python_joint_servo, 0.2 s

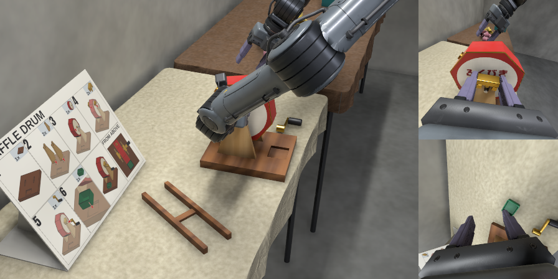R joints -6 63 -48 124 -1 -59 -23, 339 -285 177, 50 -7 -86, -86 -11 -49, 62. L joints 52 32 -105 76 -15 43 -148, 375 -6 179, -24 -92 -31, -97 26 0, 47. Torso joints 603. Base. Camera 391 1131 814, 4 -84 -54, -100 -5 0
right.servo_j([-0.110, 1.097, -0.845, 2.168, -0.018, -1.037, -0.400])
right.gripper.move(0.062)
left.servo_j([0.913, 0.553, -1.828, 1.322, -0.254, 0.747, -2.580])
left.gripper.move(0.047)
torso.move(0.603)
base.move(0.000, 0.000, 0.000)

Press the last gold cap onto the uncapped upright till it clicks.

right.servo_j([-0.110, 1.097, -0.845, 2.168, -0.017, -1.037, -0.401])
left.servo_j([0.904, 0.547, -1.831, 1.305, -0.248, 0.756, -2.586])
left.gripper.move(0.037)
